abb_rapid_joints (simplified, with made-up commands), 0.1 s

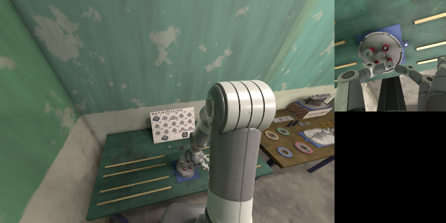R joints -12 19 -11 139 2 26 80, 406 6 99, 0 0 -100, -6 -100 0, 21, tips 0 -24 157, 30 121 160, 0 21 160, -30 121 160. Torso joints 804. Base. Camera 26 159 865, 78 2 -63, 3 -100 0
MoveAbsJ [-11.7,18.8,-11.2,139.2,2.3,26.1,79.8], v10, fine, tool0;
g_MoveTo 21.3;
Set_thumb [0.0,-23.9,157.4];
Set_index [30.3,121.4,159.6];
Set_middle [0.0,20.8,159.9];
Set_ring [-30.3,121.4,159.7];
Set_torso [804.0];
Set_base [0.0,0.0,0.0];

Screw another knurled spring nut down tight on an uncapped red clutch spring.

MoveAbsJ [-5.5,18.6,-4.7,139.1,-3.0,25.8,58.3], v300, fine, tool0;
g_MoveTo 21.8;
Set_index [30.3,124.0,157.2];
Set_middle [0.0,20.9,159.8];
Set_ring [-30.3,124.2,157.3];
